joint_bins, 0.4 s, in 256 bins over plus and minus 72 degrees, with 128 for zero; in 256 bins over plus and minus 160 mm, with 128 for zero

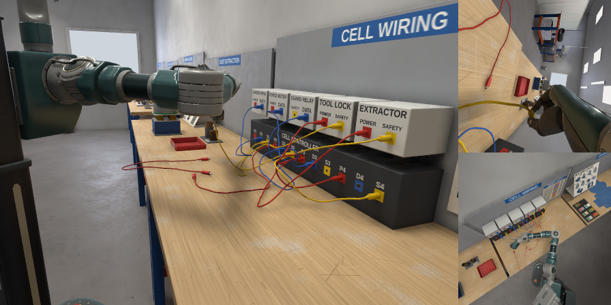R joints 126 94 -126 113 -57 37 73, 515 -312 177, 80 1 -60, -1 100 1, 1, tips 15 37 124, 16 61 126, 7 46 62, -10 43 56, -22 42 51. Torso joints 616. Base. Camera -489 -848 339, 87 42 -25, 44 -90 1

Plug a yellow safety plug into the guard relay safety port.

117 158 158 142 85 138 177 0 130 137 123 129 119 123 128 128 128 128 129 128 128 128 128 126 128 128 128
